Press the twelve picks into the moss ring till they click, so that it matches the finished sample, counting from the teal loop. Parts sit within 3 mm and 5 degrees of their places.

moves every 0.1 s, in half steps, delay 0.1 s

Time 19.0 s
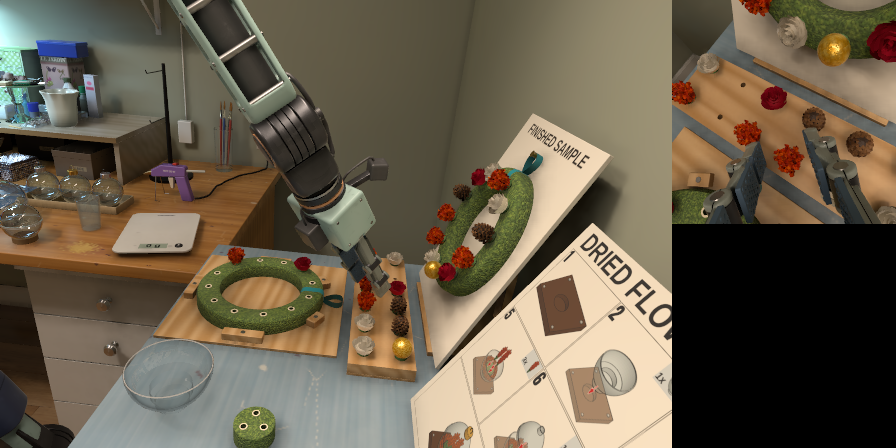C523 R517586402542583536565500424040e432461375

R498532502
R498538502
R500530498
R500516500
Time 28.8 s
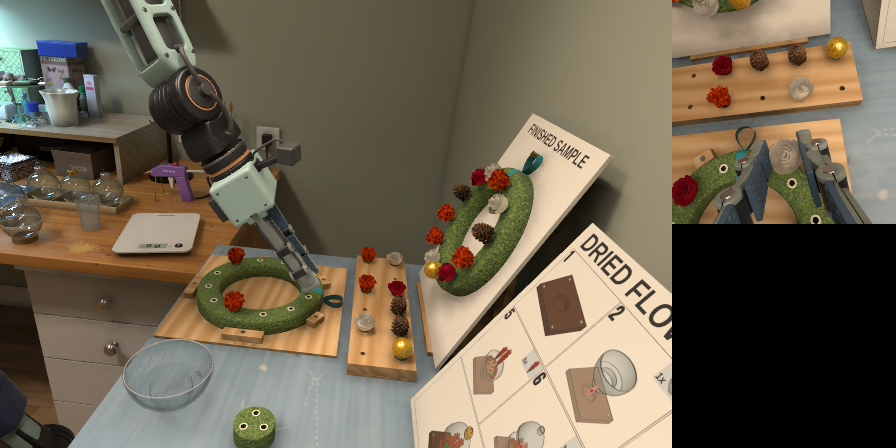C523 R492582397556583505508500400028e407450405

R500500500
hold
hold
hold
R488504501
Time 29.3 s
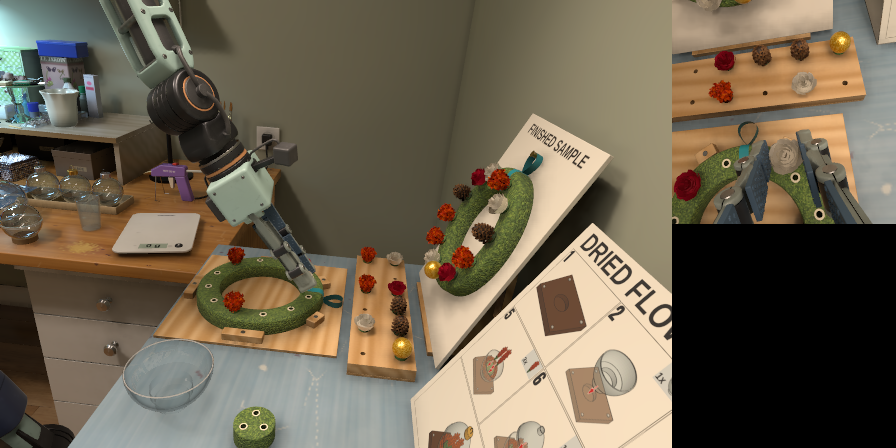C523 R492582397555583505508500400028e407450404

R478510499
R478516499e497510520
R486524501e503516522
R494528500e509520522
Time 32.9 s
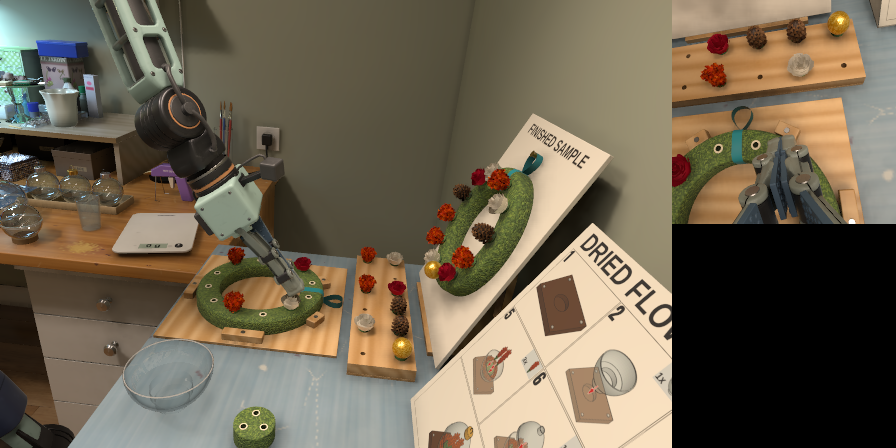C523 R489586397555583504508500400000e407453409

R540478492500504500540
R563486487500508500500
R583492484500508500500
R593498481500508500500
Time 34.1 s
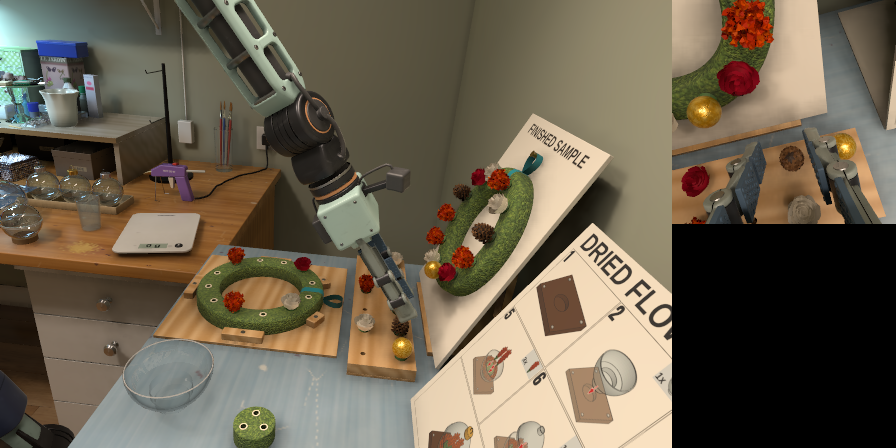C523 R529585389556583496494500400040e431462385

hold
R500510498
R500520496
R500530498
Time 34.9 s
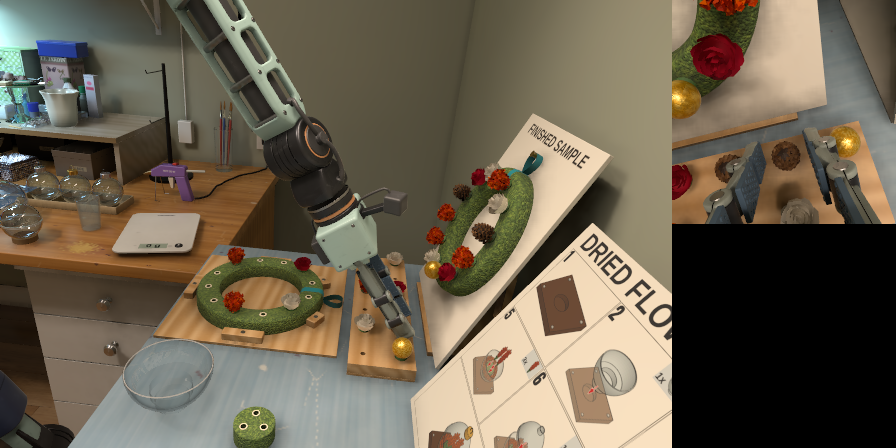C523 R529593388556583497494500400040e433468390

hold
R500500500
R500498500500500500481
hold
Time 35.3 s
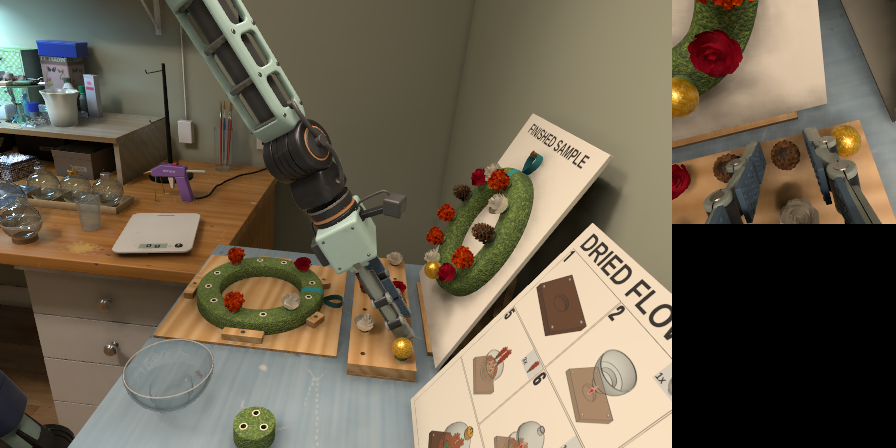C523 R529593388556583497494500400038e433468391

R500500500
hold
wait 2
R500498500500500500494
R500482500
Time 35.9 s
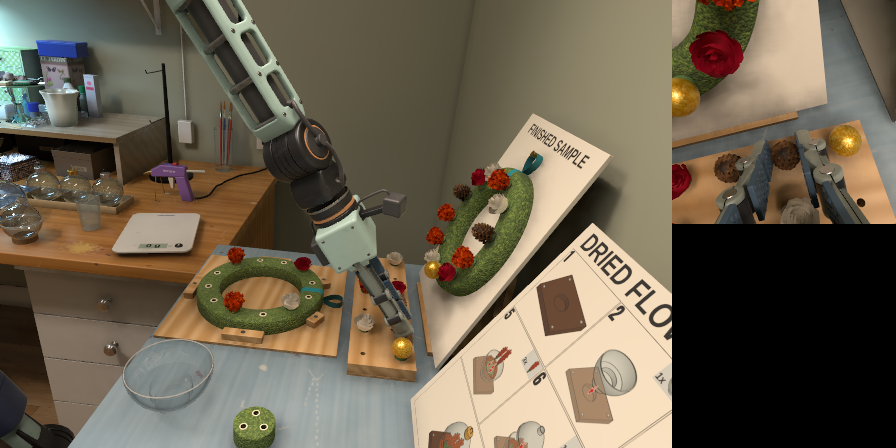C523 R529593388556583497494500400025e433468391

R498464500
R482448501
R464444502
R442456505
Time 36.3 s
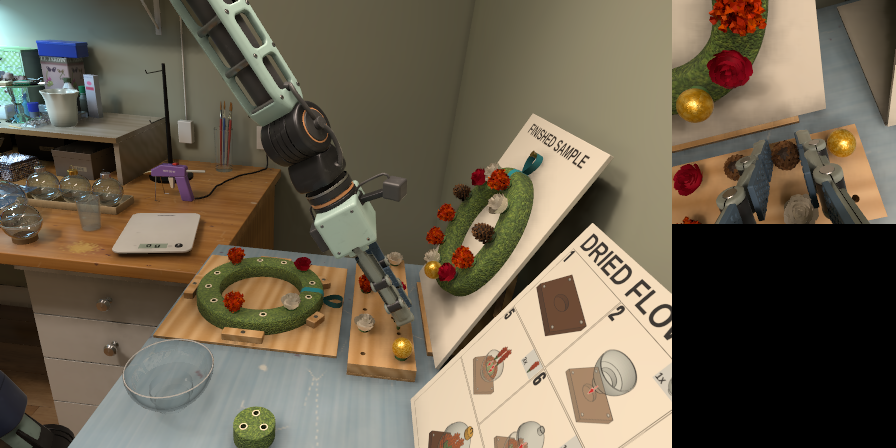C523 R526585388556583497494500400025e428459387

R424476504
R416490506
R414496506
R414500506e443482551
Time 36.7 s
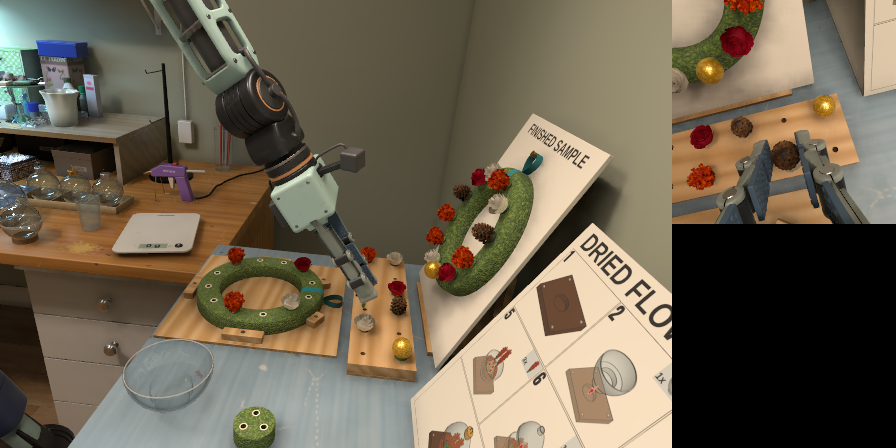C523 R510580390556583497495500400025e415452398

R416500504
R416502504
R418506506
R434508505
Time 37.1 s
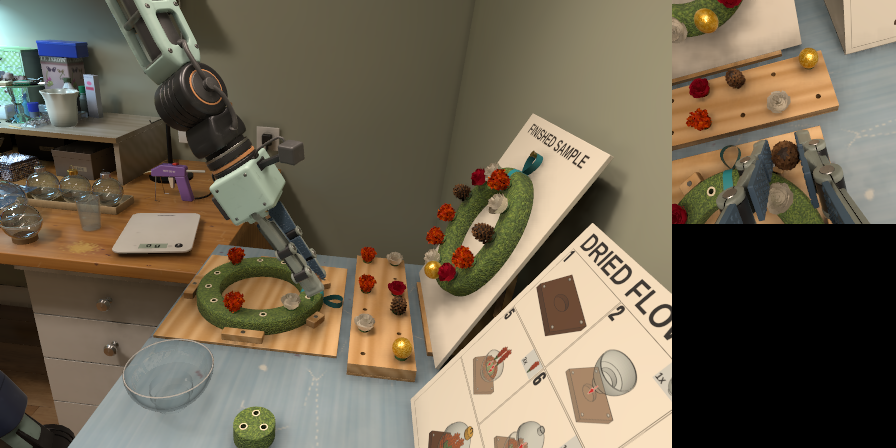C523 R491580391556583497494500400025e402450408

R454508502
R476506501
R492502500
hold
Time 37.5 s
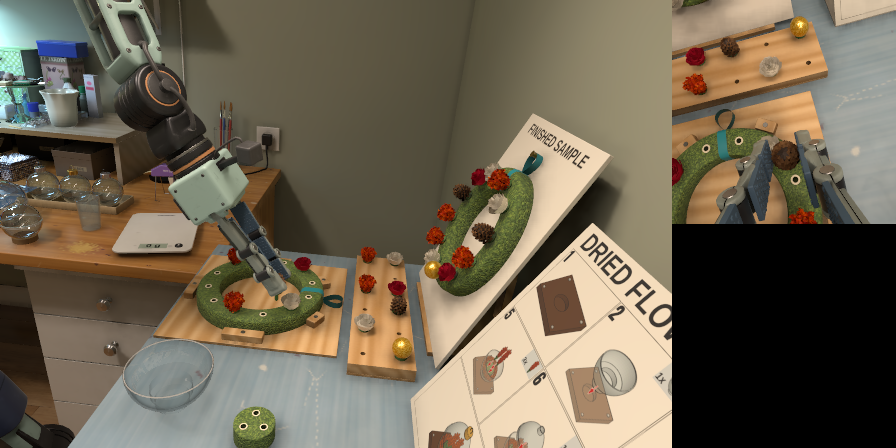C523 R482581391556583497494500400025e398450412

hold
R488504503
R476510503
R478520503
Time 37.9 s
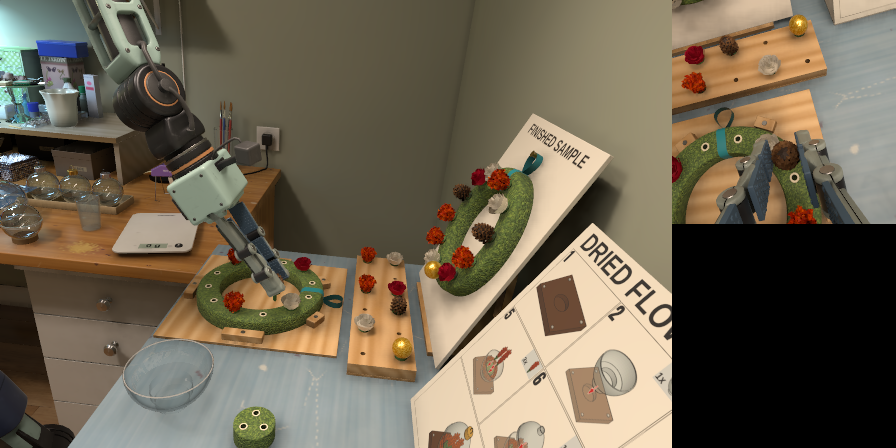C523 R480582392556583497494500400025e397450413

R484530503
R492532500
R498528500
R500526500
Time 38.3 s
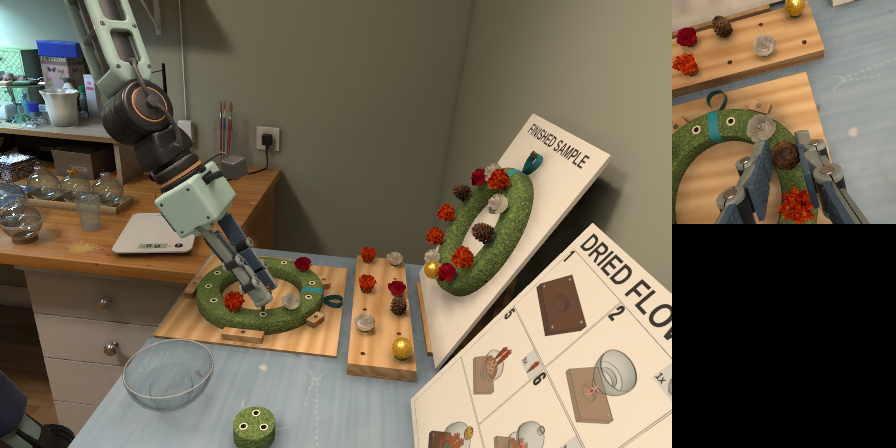C523 R478588392556583497494500400025e399456420

R500522500500500500510
R500514500500500500507
hold
hold
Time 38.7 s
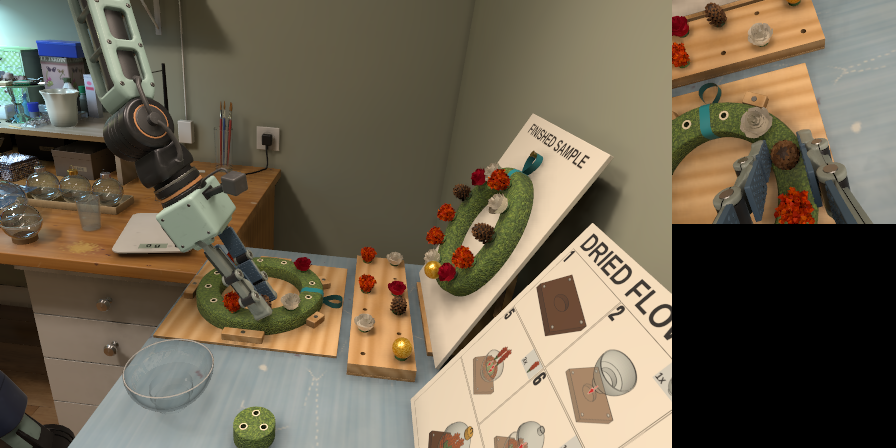C523 R478591392556583497494500400032e401459422

R500494500
R500474500
R500456500
R502462500
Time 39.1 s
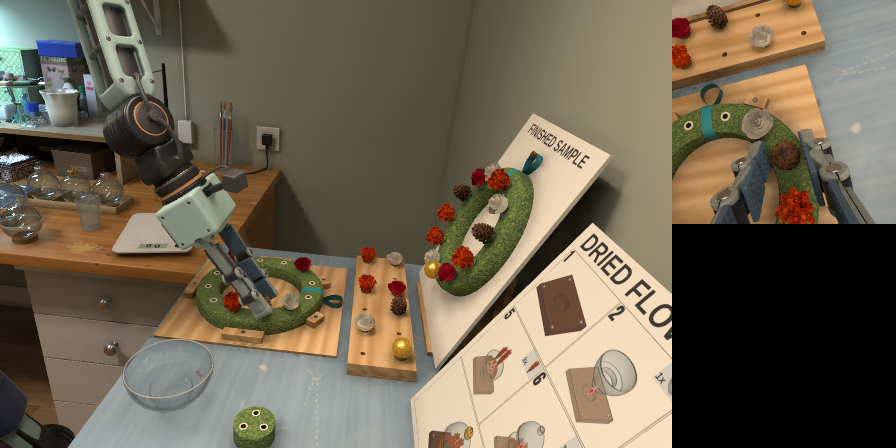C523 R478589392556583497494500400032e399457420

R506480500
hold
hold
hold
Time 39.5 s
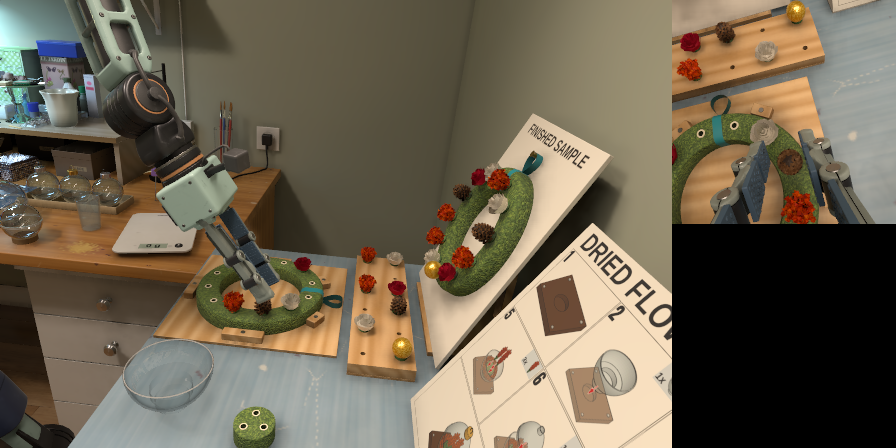C523 R478584392556583497494500400032e397452416

R500500502500500500468
R500502502
hold
hold
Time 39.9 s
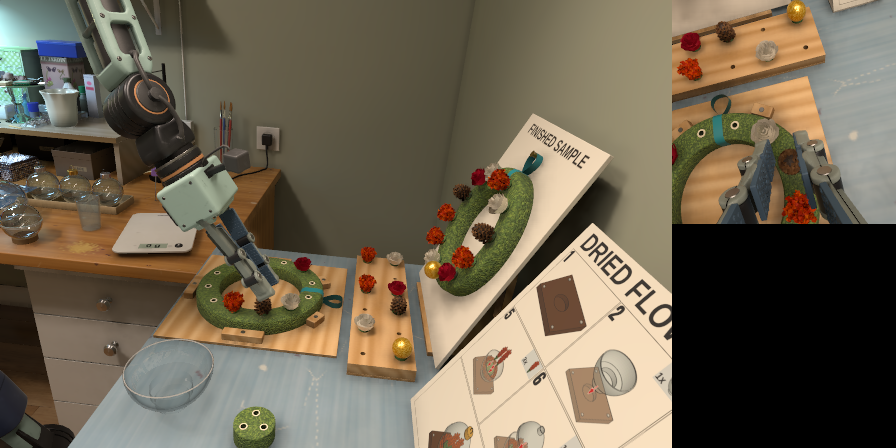C523 R478584392556583497494500400009e397452416

hold
hold
R500504498
R500510498
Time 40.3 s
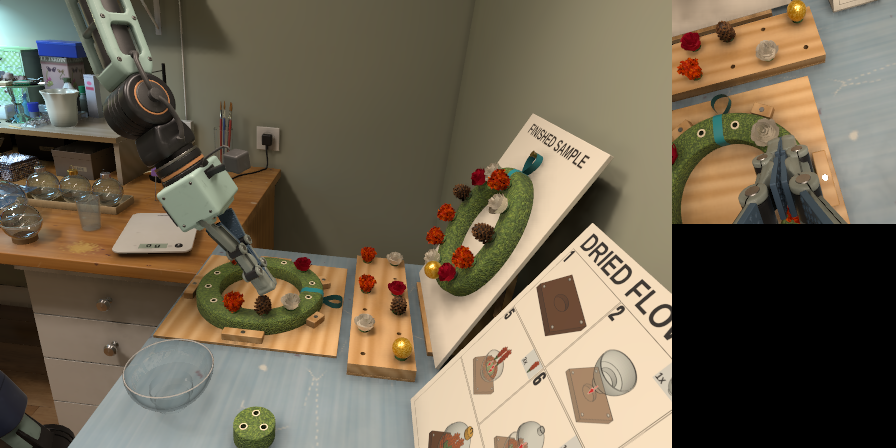C523 R478584392556583497494500400000e397452416

R500516500
R500518500
R500520500
R500524500
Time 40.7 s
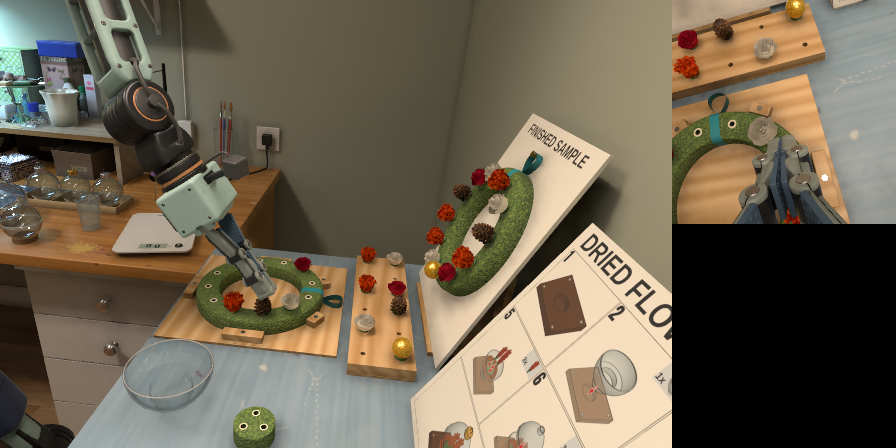C523 R478586392556582497494500400000e398454418

R500526502
hold
hold
R502508500
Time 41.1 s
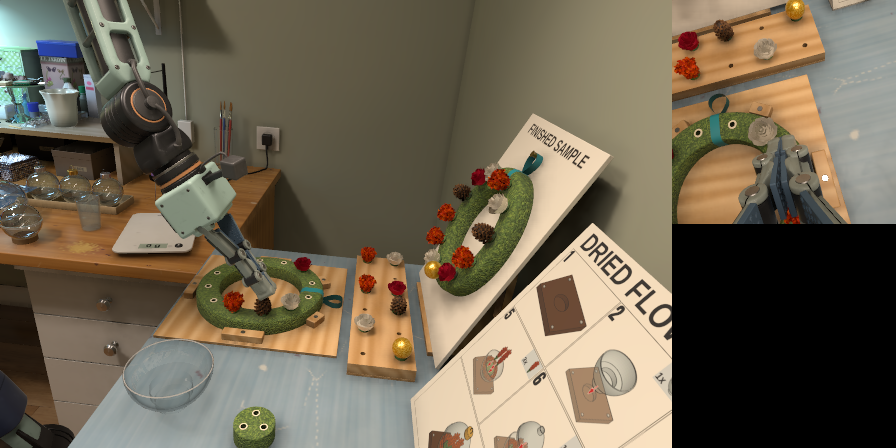C523 R478586392557582497494501400000e398455419

R504492500
R516482495
R533478488500502500540
R561486479500506500500
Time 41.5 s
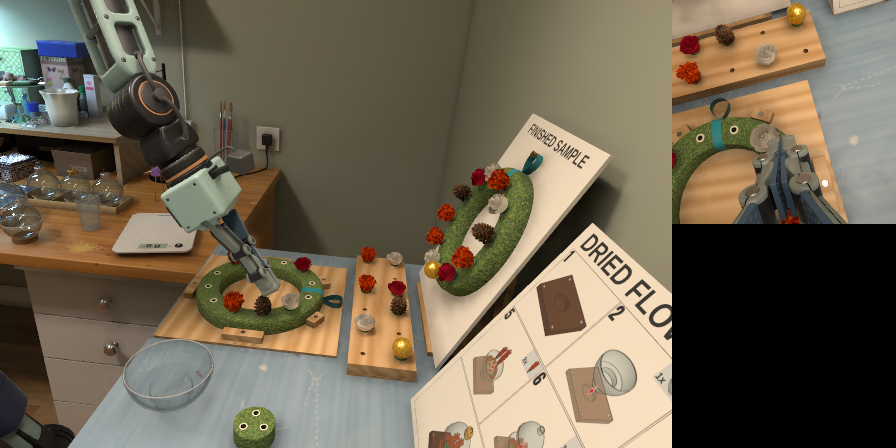C523 R481583391556583496494500400000e398452415

R585494472500508500500
R594498467500508502500
R596498467500506502500
R594498467502506500500
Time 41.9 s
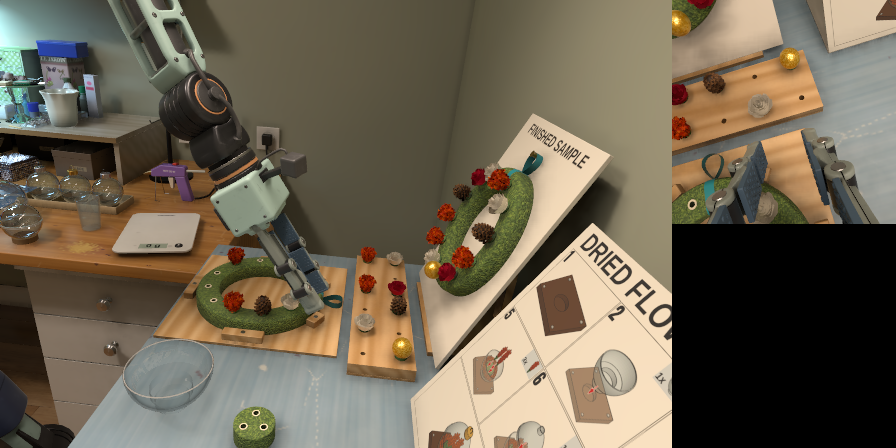C523 R502582384554584493488499401040e413453401

R594500467502506498500
R592504467500508500500
R589506469500508500500
R569512474502506500500
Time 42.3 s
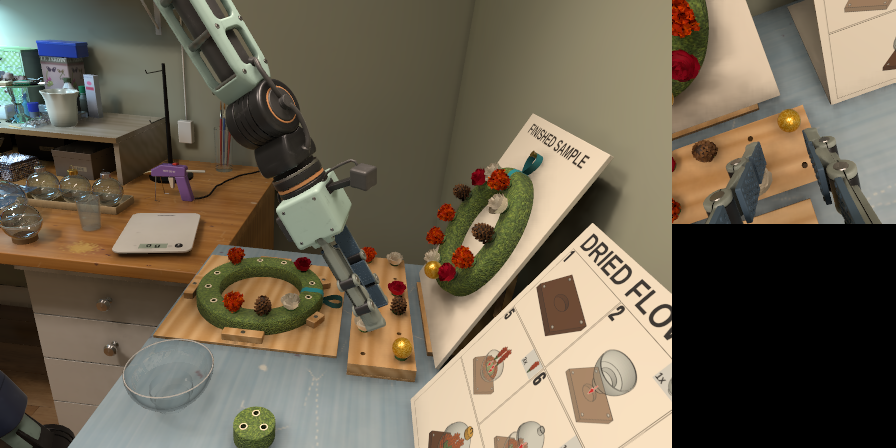C523 R522583377554584490482499402040e427458385

R541516484
R520510493500502498500
hold
hold
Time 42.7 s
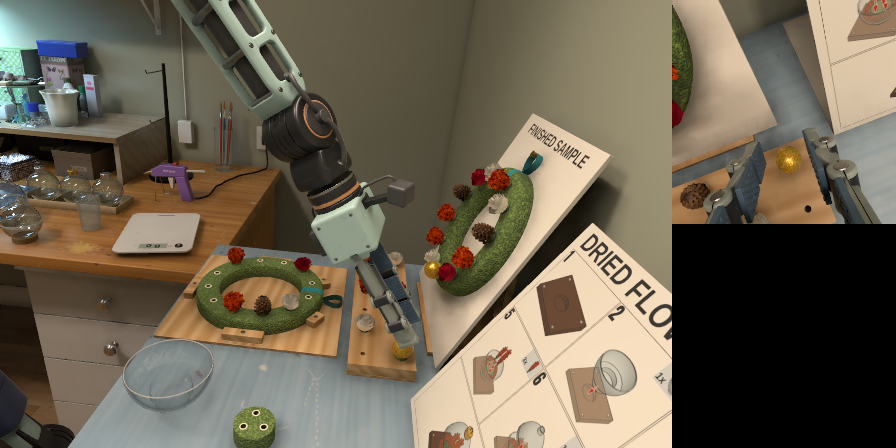C523 R528585375554584489480500402040e431462382

hold
R500510500
R500522500
R500534500
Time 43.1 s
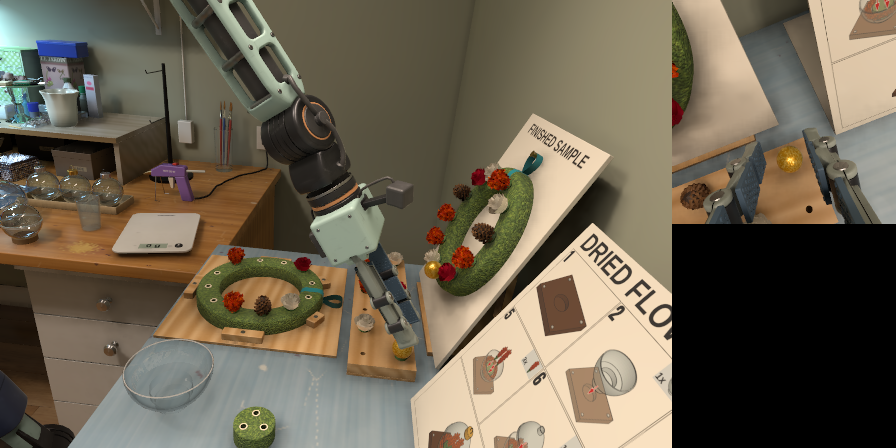C523 R528586375554583489480500402040e431462382

R500538502
R500528500
R500516502
hold
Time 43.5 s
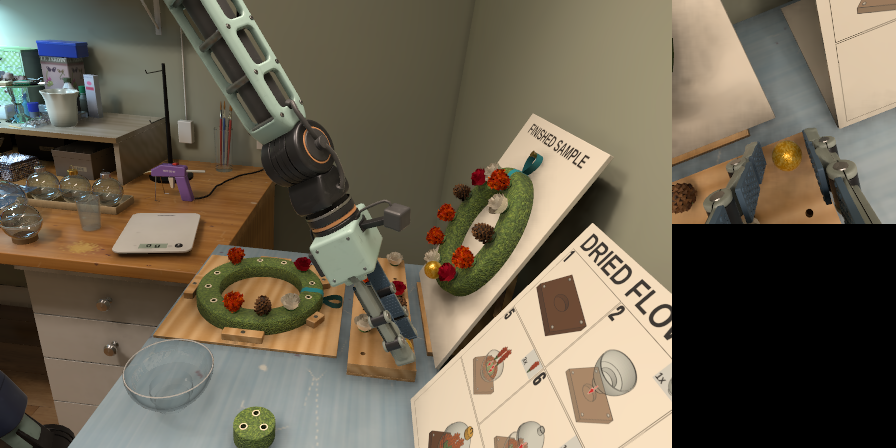C523 R528593375554583489480500402040e434467387

R500502500
hold
R500500500500500500474
hold
hold
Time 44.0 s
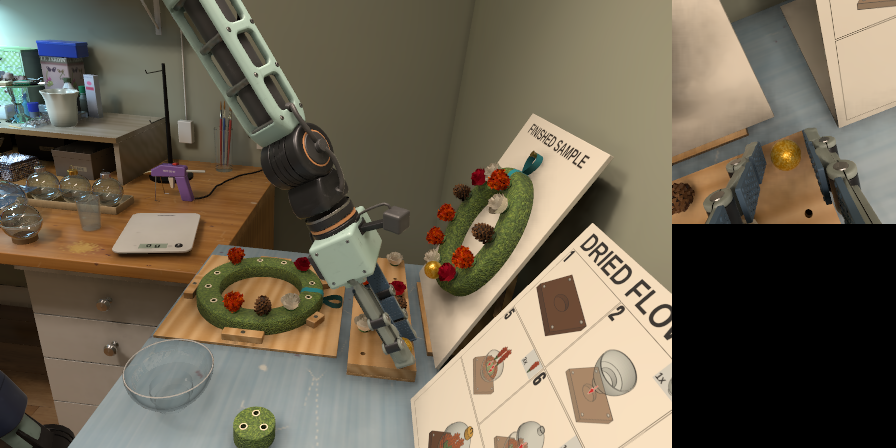C523 R528594375554583489480500402038e434468387

hold
hold
hold
R500490500
